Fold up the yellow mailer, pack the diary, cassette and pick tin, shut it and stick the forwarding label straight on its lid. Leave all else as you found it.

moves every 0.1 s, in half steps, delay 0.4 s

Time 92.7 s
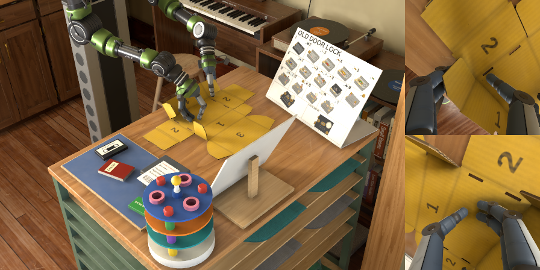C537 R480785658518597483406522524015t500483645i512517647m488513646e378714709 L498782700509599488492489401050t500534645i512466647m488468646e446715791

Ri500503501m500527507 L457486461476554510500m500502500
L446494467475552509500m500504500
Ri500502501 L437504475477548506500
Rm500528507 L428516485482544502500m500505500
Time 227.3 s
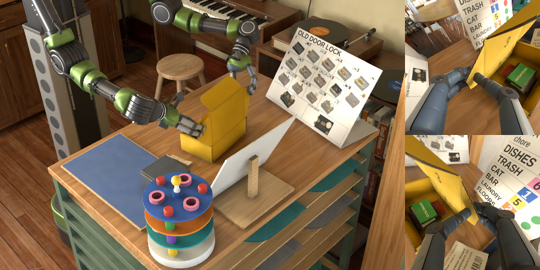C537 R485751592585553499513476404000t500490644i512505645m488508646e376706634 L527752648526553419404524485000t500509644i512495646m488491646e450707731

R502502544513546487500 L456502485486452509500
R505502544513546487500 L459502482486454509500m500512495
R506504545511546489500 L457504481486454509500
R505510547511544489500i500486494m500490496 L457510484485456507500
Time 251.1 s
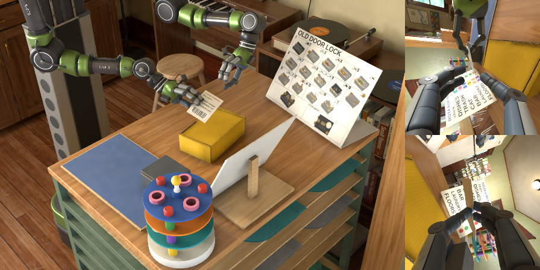C537 R486745623580500440485403480000t500492645i512505646m488505647e353714661 L509737641445539426523592531026t500522646i512479646m488478647e460700721

L493506496493496513500
L487512490488492527500
L481518485485488538500
L480520483484486543500
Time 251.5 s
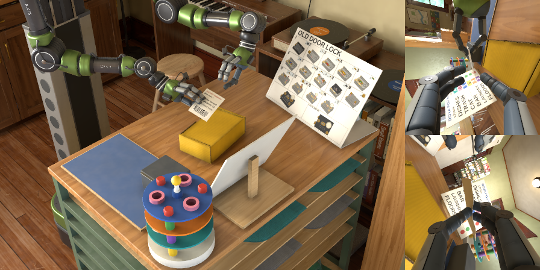C537 R486745624580500440484403480000t500492645i512505646m488505647e353714661 L509737641445539426523592531026t500522646i512479646m488478647e460700721

L477520483482486544500
L476520482484486543500
L474520475483488537500
L470518468488490530500
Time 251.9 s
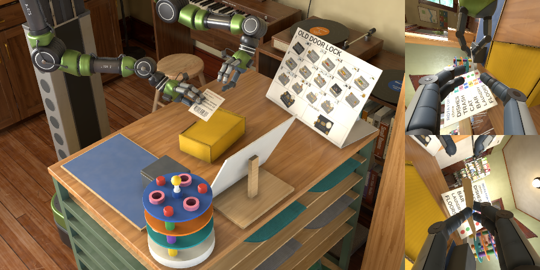C537 R486745624580500440484403480000t500492645i512505646m488505647e353714661 L507739639443526422509596526026t500522646i512479646m488478647e462699721

L467514462492494520500
L467510462
L476506471
L484502485500500500500
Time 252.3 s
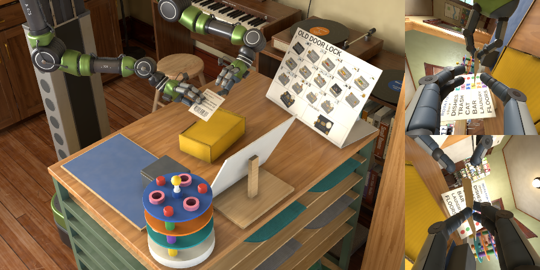C537 R486745624580500440484403480000t500492645i512505646m488505647e353714661 L503742636445506416485597517026t500522646i512479646m488478647e464698720

hold
hold
L497498500
hold
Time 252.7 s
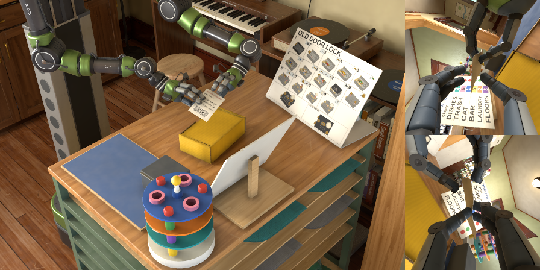C537 R486745624580500440484403480000t500492645i512505646m488505647e353714661 L499744630447500415478597514026t500522646i512479646m488478647e463698718

Lt500494500i500505500m500505500
hold
Lt500494500m500505500
Lt500494500i500505500m500505500
Lt500494500i500505500m500505500
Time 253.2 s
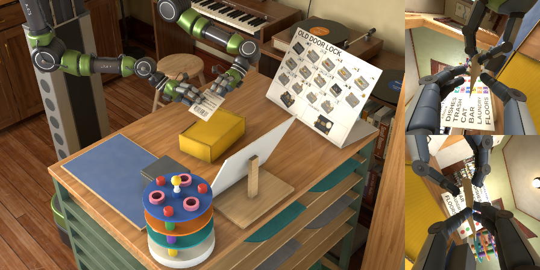C537 R486745624580500440484403480000t500492645i512505646m488505647e353714661 L499744630447500415478597514026t500522646i512479646m488479647e463698718

Lt500494500i500505500m500505500
Lt500494500i500505500m500505500
Lt500494500i500505500m500505500
Li500505500m500505500
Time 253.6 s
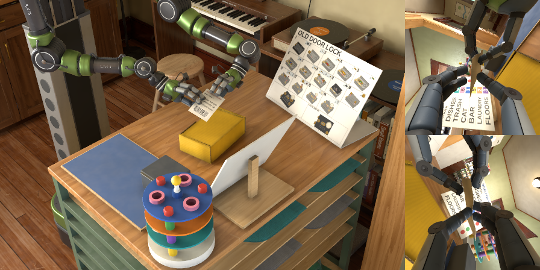C537 R486745624580500440484403480000t500492645i512505646m488505647e353714661 L499744630447500415478597514012t500514646i512485647m488485647e463698718

Li500505500m500505500
Lt500496498i500502499m500502499
Lt500491495i500505497m500505497
Lt500486493i500508496m500508496
